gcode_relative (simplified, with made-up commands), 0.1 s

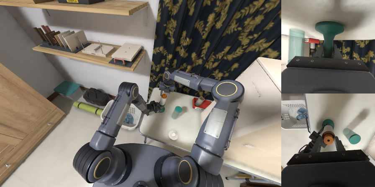R 570 -126 228, 0 0 -100, -9 -100 0, 44. L 572 -130 62, 54 -71 -45, 80 60 1, 31. Base. Camera 50 10 842, 64 8 -77, 13 -99 0

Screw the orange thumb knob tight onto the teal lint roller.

T1 G91 G1 X0.1 Y-0.3 Z-0.4 A0.0 B0.0 C10.4 S3.7
T2 G91 G1 X0.0 Y-0.3 Z0.0 A0.0 B0.0 C0.0 S0.0
